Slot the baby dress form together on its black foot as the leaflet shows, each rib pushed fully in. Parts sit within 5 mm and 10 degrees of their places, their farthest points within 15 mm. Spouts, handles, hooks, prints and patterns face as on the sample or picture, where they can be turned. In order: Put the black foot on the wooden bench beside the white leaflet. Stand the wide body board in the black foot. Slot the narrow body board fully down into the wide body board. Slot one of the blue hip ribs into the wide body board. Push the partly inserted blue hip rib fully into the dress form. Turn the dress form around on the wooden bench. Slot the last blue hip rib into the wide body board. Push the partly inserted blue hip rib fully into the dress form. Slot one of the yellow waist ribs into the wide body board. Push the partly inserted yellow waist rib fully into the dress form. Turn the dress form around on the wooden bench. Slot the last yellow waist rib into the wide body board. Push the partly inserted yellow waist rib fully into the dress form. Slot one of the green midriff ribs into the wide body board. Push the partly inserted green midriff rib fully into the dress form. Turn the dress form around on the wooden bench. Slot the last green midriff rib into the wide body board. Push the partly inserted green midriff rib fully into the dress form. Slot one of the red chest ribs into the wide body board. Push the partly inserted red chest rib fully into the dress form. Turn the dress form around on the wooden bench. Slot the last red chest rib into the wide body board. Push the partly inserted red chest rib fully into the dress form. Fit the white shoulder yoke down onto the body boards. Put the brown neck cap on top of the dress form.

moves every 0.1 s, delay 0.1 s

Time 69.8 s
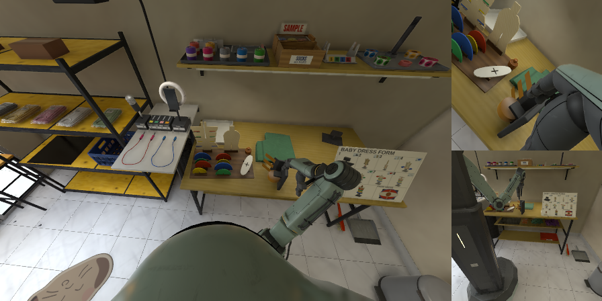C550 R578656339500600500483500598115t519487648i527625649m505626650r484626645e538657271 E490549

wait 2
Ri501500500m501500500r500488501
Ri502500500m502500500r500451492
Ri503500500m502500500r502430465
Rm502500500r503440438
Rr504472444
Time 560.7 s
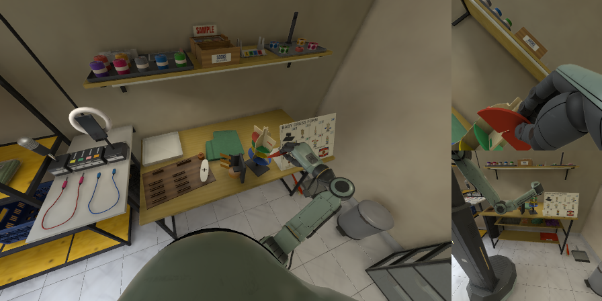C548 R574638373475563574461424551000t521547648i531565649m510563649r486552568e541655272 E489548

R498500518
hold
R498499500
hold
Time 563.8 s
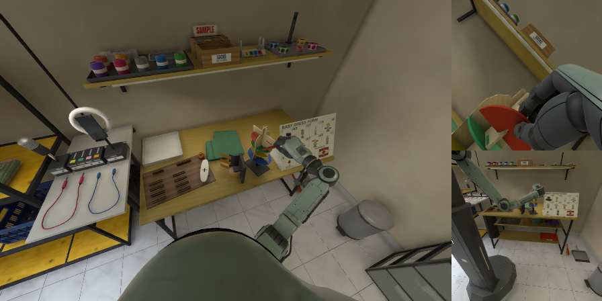C548 R570644387475561575454424546000t522547648i530566650m507562649r486552568e540653278 E489548

R499502502502498498500m500488493
R499502503501498498500
R498502503501497498500i497486494
R498503502503497499500
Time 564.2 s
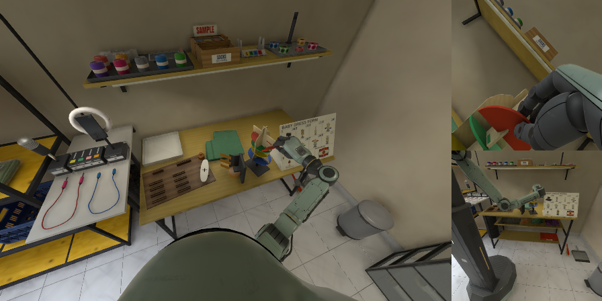C548 R569644387474560576449424542000t522547648i532565650m507563649r486552568e541652279 E489548

R499504501507499503500
R500505500512500508500
R501507499514500510500t499528487m500486492
R501509499515500510500
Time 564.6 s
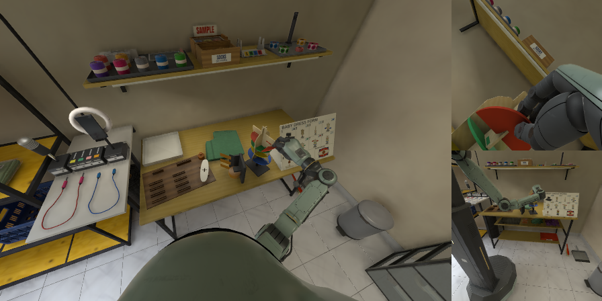C548 R569645388469547583455416531000t522547647i532565650m507564649r486552568e541653278 E489548

R500510500515500510500
R500510500514500510500i496487495m498484492
R499510501514500510500
R498511502515500510500t498527488m497483491
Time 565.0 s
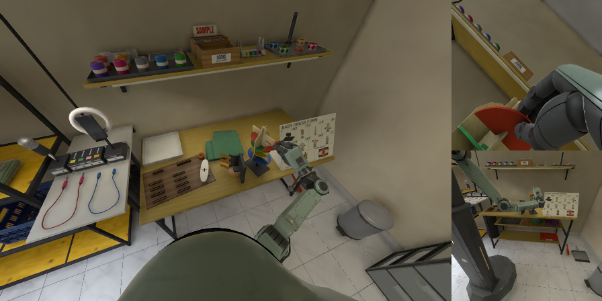C548 R570647387464523590468406511000t522548647i532566650m510565650r486552568e540653279 E489548

R498511503514500510500i496486494m496482489
R498510504513500509500
R498509505510500507500i496485493m498482490
R498507505508500506500m500484491
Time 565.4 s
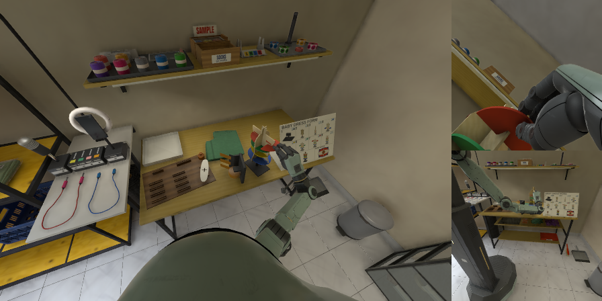C548 R570649387462498593482402490000t520548647i531567650m507564649r486552568e544648285 E489548

R497506505506500505500
R498505503506500504500
R498505501505500503500t501527488i497485494m495481489
R498507501
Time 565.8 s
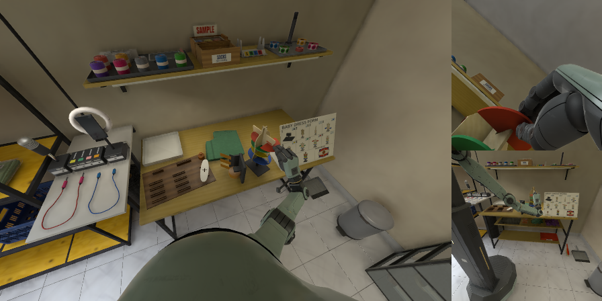C548 R570651387463485592489403480000t520548647i531566650m512565649r486552568e549641293 E489548

R499507500499500500500
R502503498497499499500t503525489m500483491
R503500496496499498500
R503498496497500498500
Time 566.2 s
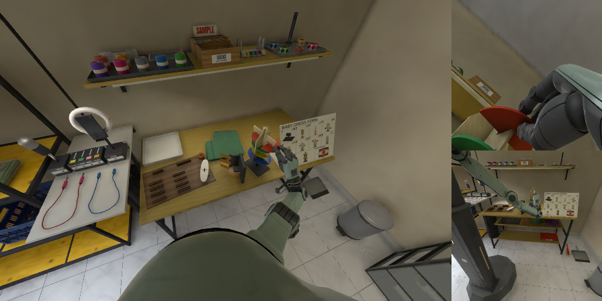C548 R570652386463486592489402481000t518549647i532567650m505565650r486552568e548642290 E489548

hold
hold
hold
Rt502518493i497490496m501489495
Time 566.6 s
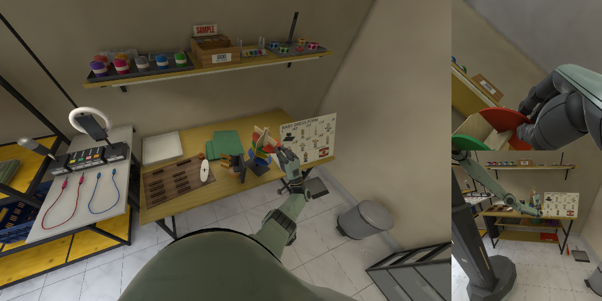C548 R571652385463488592488402483000t518547647i531566650m506565650r486552568e547644288 E489548

Rt501504499i499498499m500497499
Rt500499500i500501500m499500500
Rm499501500
Rt500500499i500501500
Ri500501500m500501500
Rt500498500i500504500m500504500
Rt500497500
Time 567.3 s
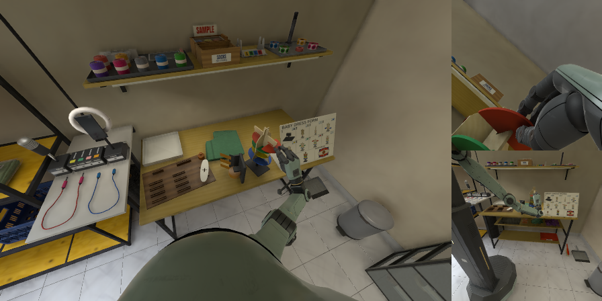C548 R571652385463488592488402483003t518545647i531568650m505566650r486552568e547644288 E489548

hold
Rm500502500r500499502
R500500497t501499501i500501500m501502500r500498506
R500501489t501499501m502502500r500499506
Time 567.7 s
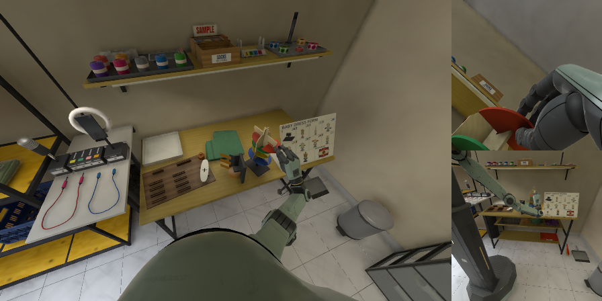C548 R571651385463488592488402483010t518542647i531572650m505570650r486552569e547645288 E489548

R499501481500501499500t501499501m502501500r500499507
R499498476499502496500r500499506
R499496475499503494500i499500500r500498505
R498495475499504494500m501501500
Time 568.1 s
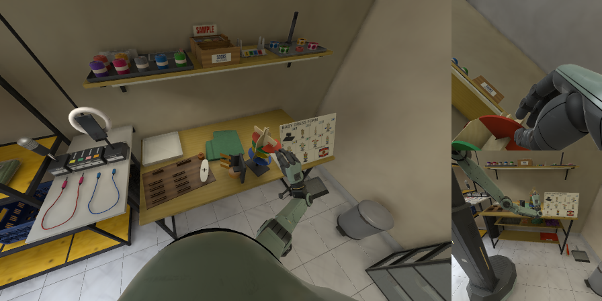C548 R571651376464491593483403484012t519541648i531572650m507572650r486550578e540654277 E489548

R496494478498505492500
R494493481497506490500
R493492484496507488500
R491492487495508487500
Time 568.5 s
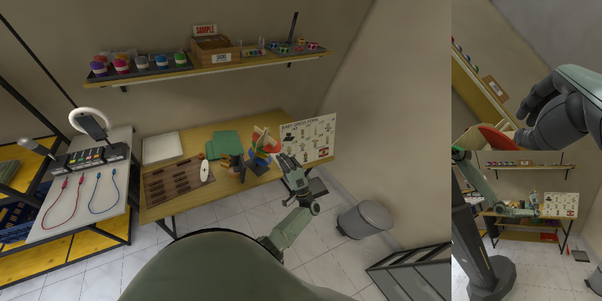C548 R569649367471500596469405491013t519541649i530572650m508573650r486549579e531661265 E489548

R488492490495509486500
R487493494495509486500
R486493497495509486500
R486494499494509486500
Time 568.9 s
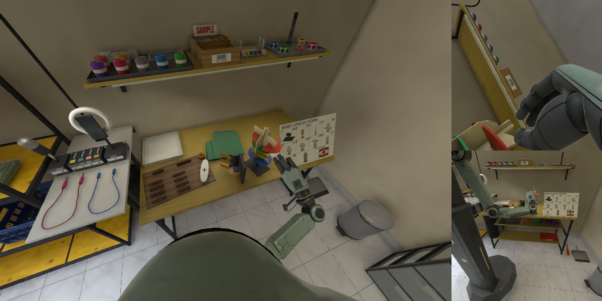C548 R565646364486513598449414504013t519541649i530572650m508573650r486549579e521665258 E489548

R486495501494509486500
R485496503494510486500
R485496505494510486500
R485496506494510486500
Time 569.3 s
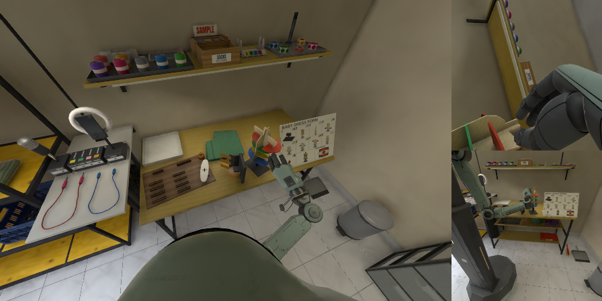C548 R559645365505524597433428521013t519541649i530572650m508573650r486549579e513668253 E489548

R485497507494510487500
R485497508494510487500
R486497509494509486500
R487498510494509486500
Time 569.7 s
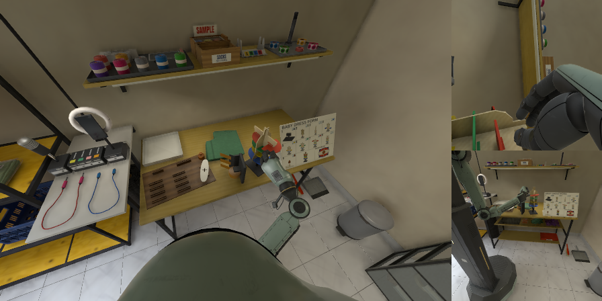C548 R554644368526530592425446538013t519541649i530572650m508573650r486549579e506669249 E489548

R488499511495510486500
R489500512495510486500
R490500514495510486500
R492502516496510486500
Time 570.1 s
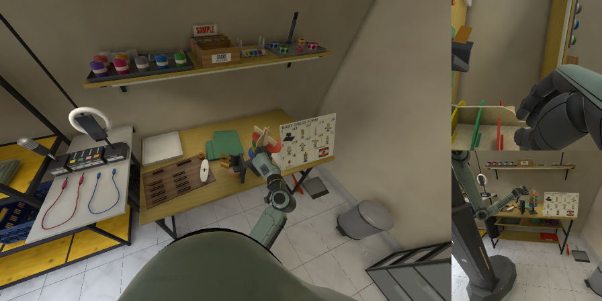C548 R550643373546530584423467554013t519541649i530572650m508573650r486549579e503669248 E489548

R496504518496509488500
R501505518497507490500
R504505516498504493500
R503503509499502497500
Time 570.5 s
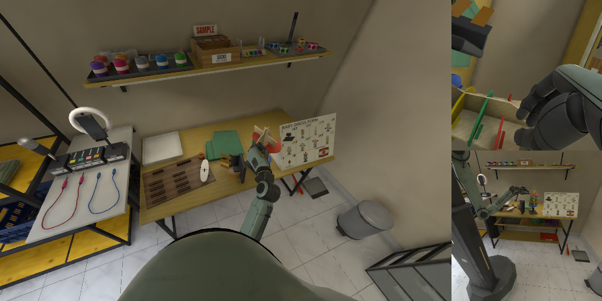C548 R550644380561525576426483565013t519541649i530572650m508573650r486549579e503669250 E489548

hold
hold
R499500500
hold
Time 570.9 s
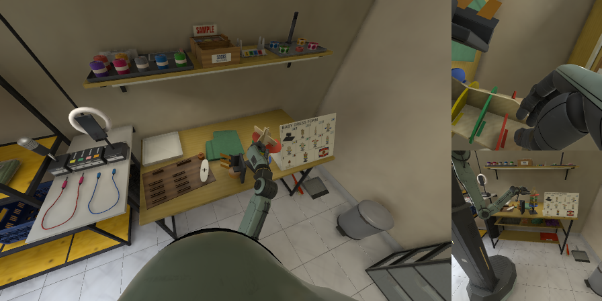C548 R550645382562524575426485566013t519541649i530572650m508573650r486549579e503669251 E489548

Rt500499500i501502500
Rt500486503i502518502m500508501r500500503
Rt498459501i501548496m500532500r499504522
Rt498435490i501568484m499563490r497539551
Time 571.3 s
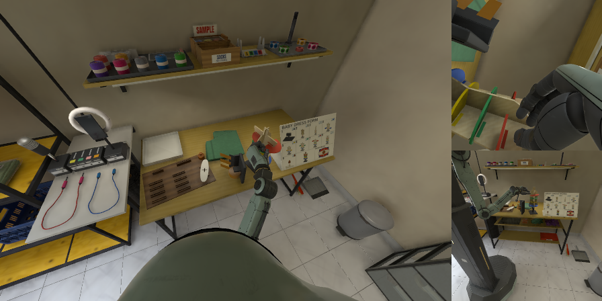C548 R550645382562524575426485566028t519533650i532583651m508577651r486548581e503669251 E489548

Rt500436480i495562475m497565481r497583548
Rt499456479m497549477r499599519
Rt500478484i496516488m498524485r501567495
Rt502492492m499511492r501531488
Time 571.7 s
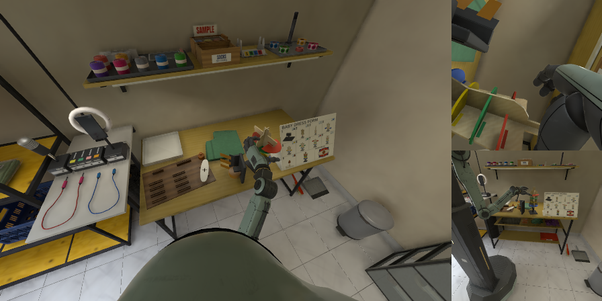C548 R550645382562524575426485566115t518462632i528653628m506649631r483638632e503669251 E489548

Rt502496495r500511493
hold
hold
R505502505t500503502i500497503m500497503r500498503
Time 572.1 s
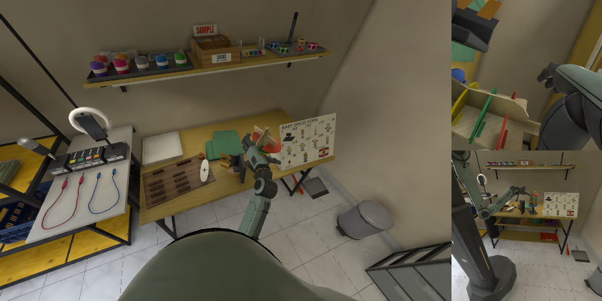C548 R550645382562524575426485566115t519456626i527655626m505656627r484656622e503669251 E489548

R510503510t500506505i500494506m500494506r500494507
R512504514t500509509i500491509m500491509r500490509
R513505515t500511509i500490509m500489509r500489509
R513505515t500511509i500489509m500489509r500489509
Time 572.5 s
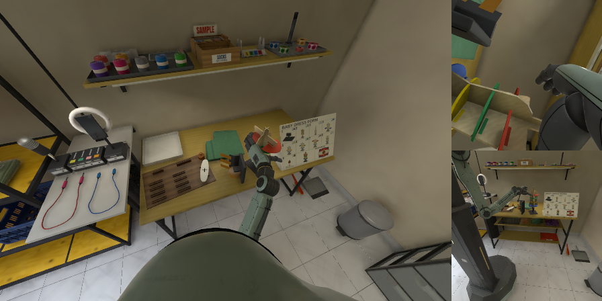C548 R554646386562524575426485566115t519463633i527648633m505649634r484649630e506668256 E489548

R512504515t500510506i500494504m500494504r500495504
R511504513t500507504i500494504m500495504r500495504
R509504511t500501502i500498501m500499500r500495504
R504502505500499500500t500501500i500493503m500496501r500494504
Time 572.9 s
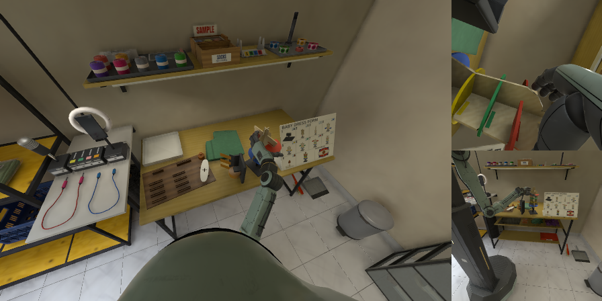C548 R560648392562524575426485566115t519475640i527639640m505640641r484640637e510667261 E489548

R500500499501498500500t500493495i500499501m500498501r500498501
R499499497t500497497i500497503m500495504r500497502
Rt500502501i500495504m500493506r500495503
R498500501500500501500t500508505i500490506m500490507r500491505
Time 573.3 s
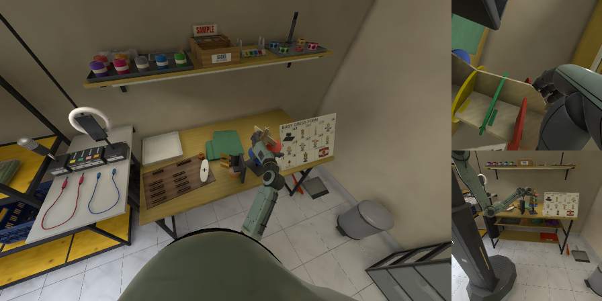C548 R560648393560524576425484564115t519471638i527636643m505636644r484635640e510667261 E489548

R498500502500499501500t500510506i500489506m500489505r500489504
R498500501501498500500t500511506i500498501m500489502r500489503
R498500501t500508505i500504498m500489501r500490501
R498500501501499501500t500498498m500489500r500490500
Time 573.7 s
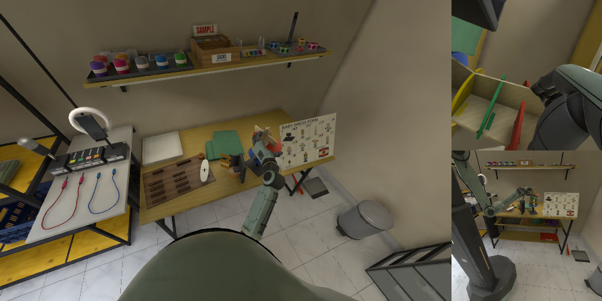C548 R559648393559523577424483563115t519480644i527628647m505622649r484622645e510667261 E489548

R498500502501498501500t501506501i500496501m500498500r500499500
R498500502501498501500t501521505i500487505m500496501
R498499502501498501500t502537508i500480506m500495501
R498500502501497501500t502536506i500482504m500489500
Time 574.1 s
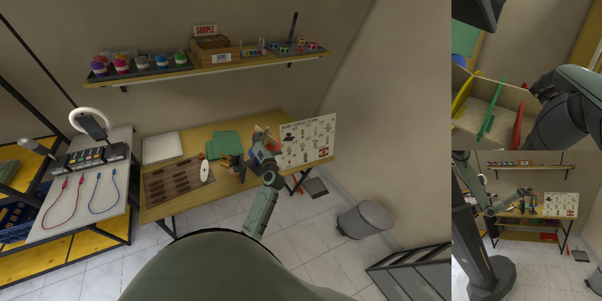C548 R558648394557523579423481561114t519488646i527623649m506619650r484619645e510667262 E489548

R499500502501497501500t501526502i499482503m500482499
R499500502502497501500t501525501i500481502m500485499r500496500
R500500502502497501500t501524499i500481500m500484499r500493500
Rt502527498i500485499m500488498r500490500
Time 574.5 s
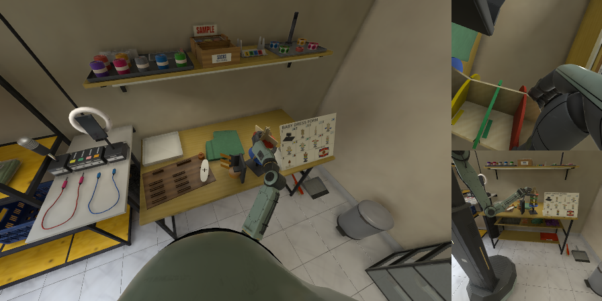C548 R557648395554523581421479558081t519508651i527609652m505609650r484617645e511667262 E489548

R500500502501498501500i500488500m500488499r500490500
Rt503528498i500491500
Rt504529497i500490500m500487499r500495500
R499500501501498500500
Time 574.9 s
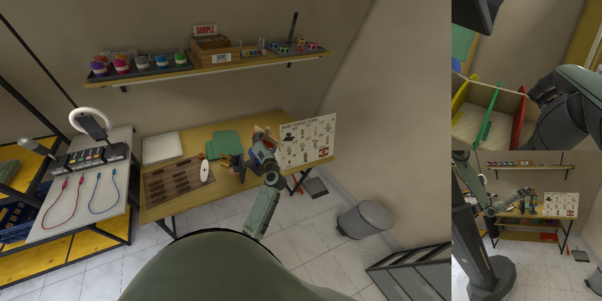C548 R557648395553523582421479557078t518509651i527605651m506608650r484606645e511666262 E489548

Rt503521499i500492500m500490499
Rt501506500i500498500m500497500r500501500
R500502501t503491501i500504500m500504500r500502500
Rt501483501i500507500m500507500r500503500
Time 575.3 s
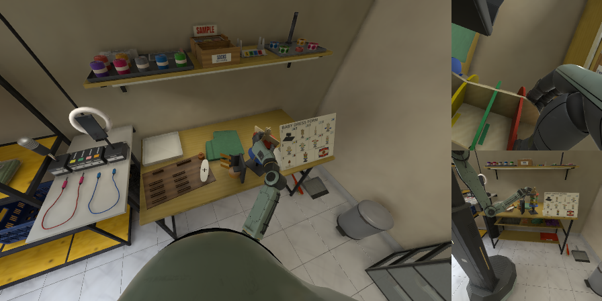C548 R557648395553522582420479557058t517524650i527600651m506602650r484605645e511666262 E489548

Rt502487501i500505500m500506500
Rt503492500i500503500r500502500
Rt503492500i500503500m500504500r500503500
Rt504492500
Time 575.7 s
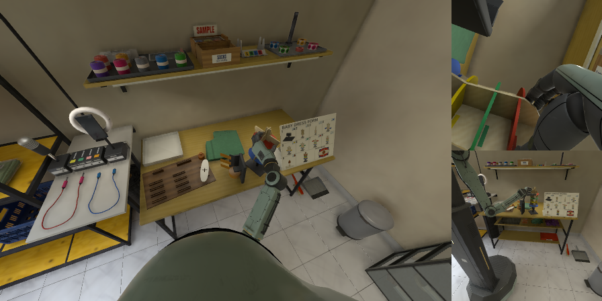C548 R557648395552522583420478556080t514510651i527608651m506611650r484609645e511666262 E489548

Rt505491500
Rt506492500
Rt507495500
hold
hold
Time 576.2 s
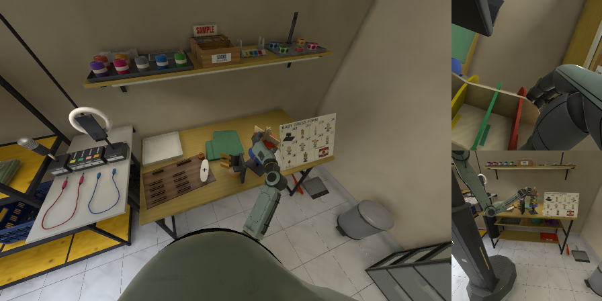C548 R557648395552522583420478556090t520501650i527608651m506612650r484610645e511666262 E489548

Rt501502501
R499499499t500503501
R496498494t499504501
R492497488t499504500
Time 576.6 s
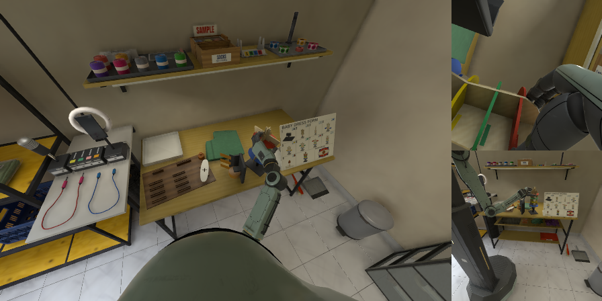C548 R557648395552522583420478556089t521502651i527608651m506612650r484610645e511667261 E489548

R490496485t498502500i500502500r500501500
R490495484t499496498i500505499m500504500r500505500
R491495485t499493498i500506499r500507500
R491496485i500505499
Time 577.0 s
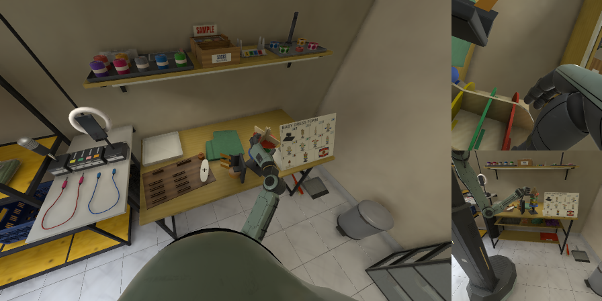C548 R553646388552522583420478556090t519503651i528611651m506614650r484613646e507668256 E489548

R490497485t500495499
R491497486i500502500
R495497491m499501500
hold
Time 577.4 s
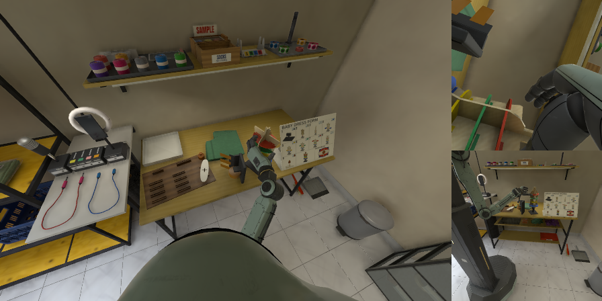C548 R549645382552522583420478556099t519497649i528616650m506615650r484617645e504669251 E489548

hold
R500501501
hold
hold
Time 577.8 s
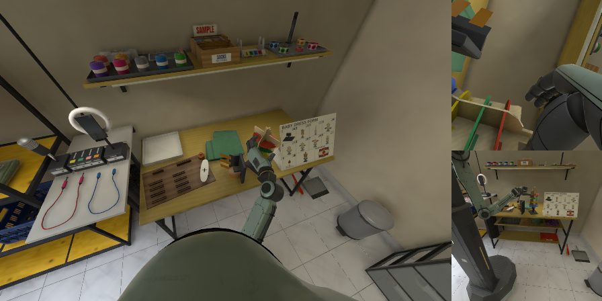C548 R549645382552522583420478556100t519497649i528616650m505616650r484617645e504669251 E489548

hold
R500500499
hold
hold
